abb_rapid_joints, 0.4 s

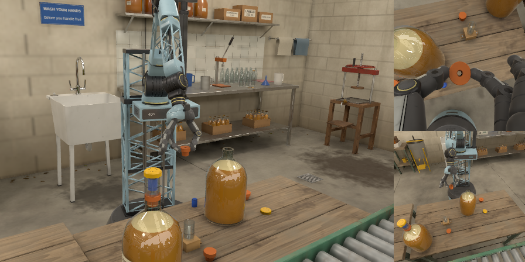R joints 6 25 -2 120 -132 -5 -141, 754 -72 1000, 53 -2 -85, -5 -100 -1, 34, tips 0 -29 175, 30 95 176, 0 28 177, -30 94 176. Torso joints 515. Camera 2020 -551 1428, -89 37 -26, 38 93 4
MoveAbsJ [5.8,25.2,-1.5,119.8,-131.7,-4.6,-141.4], vmax, fine, tool0;
g_MoveTo 34.3;
Set_thumb [0.0,-29.1,175.2];
Set_index [30.3,94.9,176.0];
Set_middle [0.0,28.5,177.2];
Set_ring [-30.3,94.0,176.1];
Set_torso [515.1];

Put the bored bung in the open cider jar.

MoveAbsJ [-11.2,22.1,-13.6,119.2,-136.3,-9.8,-133.7], vmax, fine, tool0;
g_MoveTo 19.6;
Set_thumb [0.0,-15.5,170.7];
Set_index [30.3,94.8,176.1];
Set_middle [0.0,8.0,170.3];
Set_ring [-30.3,94.1,175.9];
